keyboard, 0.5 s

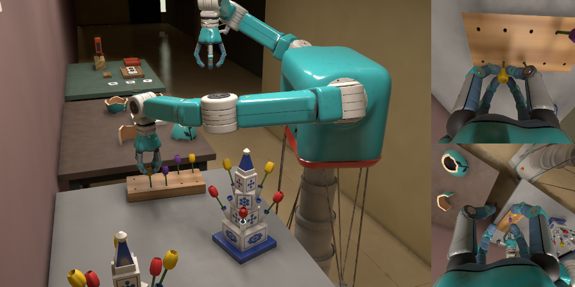R -20 308 1408, 0 100 1, 4 1 -100, 39, tips 0 -26 123, 26 0 123, 0 27 123, -26 0 123. L -211 582 1131, 0 100 -1, 49 1 87, 17, tips 0 15 123, 15 0 123, 0 -16 123, -15 0 123. Base. Camera 679, 0 40 92, 100 0 0

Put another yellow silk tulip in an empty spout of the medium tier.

L> d13 r43 s24 i1 q1 l1 x15
